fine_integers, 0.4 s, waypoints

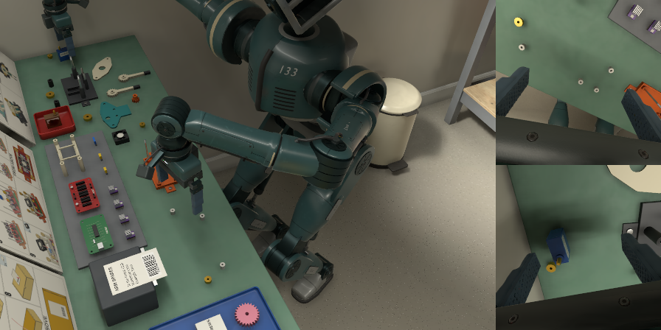R 366 -677 889, 0 -1 -100, 14 99 0, 96. L 508 134 991, 0 0 -100, 0 -100 0, 110. Base. Camera 899 772 1839, -47 -51 -72, -75 66 2
36604,-67658,88886,2237,31311,-81,9646,50757,13411,99062,31414,11,8,11000,0,0,0

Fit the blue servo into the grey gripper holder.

36807,-67401,84582,2197,31310,-94,9646,50761,13402,99067,31416,10,9,11000,3,-2,0
